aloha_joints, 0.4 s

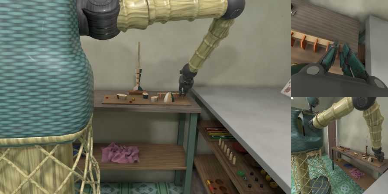R joints 127 73 10 98 21 11 -93, 723 -671 56, 69 -2 -72, -3 -100 -1, 15. Torso joints 721. Base. Camera -826 -316 463, 96 -7 -28, -6 -100 3
[2.221, 1.273, 0.178, 1.706, 0.373, 0.200, -1.621, 0.13, 0.721, 0.000, 0.000, 0.000]

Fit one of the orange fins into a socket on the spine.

[2.188, 1.281, 0.213, 1.710, 0.354, 0.215, -1.614, 0.13, 0.722, 0.000, 0.000, 0.000]
